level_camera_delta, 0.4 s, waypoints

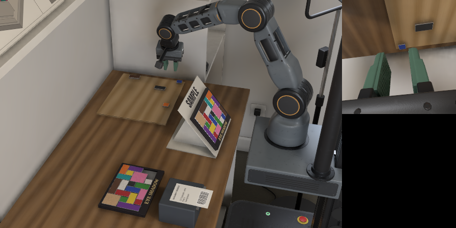R 5 941 1690, 5 96 26, -98 0 21, 28. Base. Camera 1111, 0 57 82, 100 -1 0

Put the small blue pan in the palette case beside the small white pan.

R533573624509497498500
